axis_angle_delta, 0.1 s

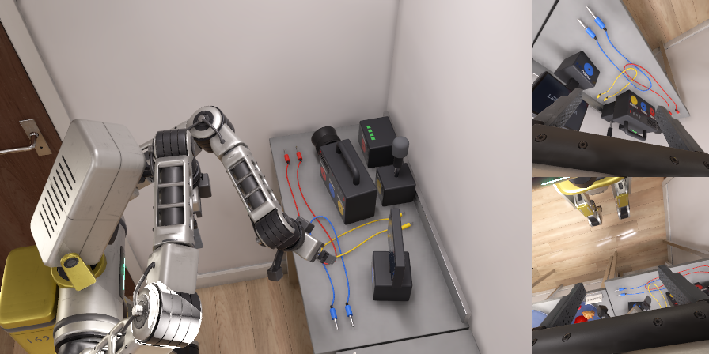R 274 52 1269, 0 0 -100, 0 100 0, 110. L 506 67 1082, 38 32 -87, -65 76 0, 110. Base. Camera 393 -638 2186, 3 64 -77, 99 -14 -8

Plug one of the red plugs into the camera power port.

right position: -0.1 0.1 0.0
left position: 0.0 0.0 0.0
base: 0.0 0.0 5.5
